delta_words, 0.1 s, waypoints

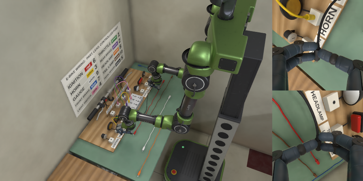R 44 1321 1317, -25 92 30, -68 -39 62, 3, tips 0 -9 127, 12 10 131, -12 12 132. L -192 1313 875, -48 87 11, 86 49 -11, 2, tips 0 9 127, 12 -9 131, -12 -11 132. Base. Camera 1390, -5 72 70, 100 7 0

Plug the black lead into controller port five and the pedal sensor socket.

R right 10 up 50 away 40 tipnear 6 cw 11 tipleft 13 close 3t500509495i500490495m500489494 L right 40 up 50 away 90 tipaway 12 ccw 13 tipleft 2 close 2t500486491i500513492m500514491
